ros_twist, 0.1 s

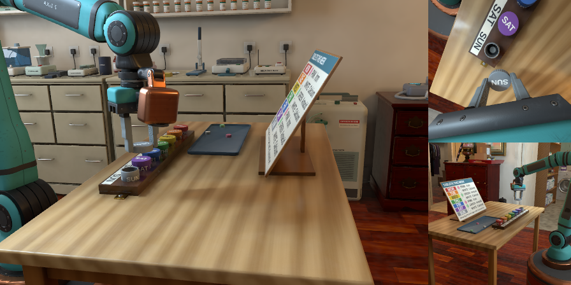R 414 -252 874, 0 0 -100, 87 50 0, 45. Camera 489 -1068 1091, 9 96 -26, 99 -10 -3

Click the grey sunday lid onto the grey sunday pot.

twist: {linear: {x: -0.065, y: 0.082, z: -0.045}, angular: {x: 0.00, y: 0.00, z: 0.00}}
gripper: {position: 0.035}
